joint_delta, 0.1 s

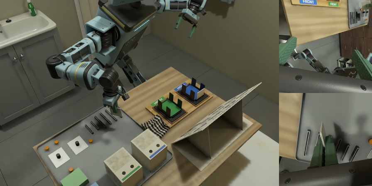R joints 113 96 -77 109 -87 94 -1, 377 -543 129, 3 1 -100, 24 -97 0, 2. L joints 102 50 -47 123 -69 75 -138, 410 100 265, 0 -74 -68, -51 -58 63, 110. Torso joints 367. Base. Camera 971 -1123 1029, -43 57 -69, 82 57 -4

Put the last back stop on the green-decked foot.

R503398530479499526456498 L500500500500500500500500 B500500500
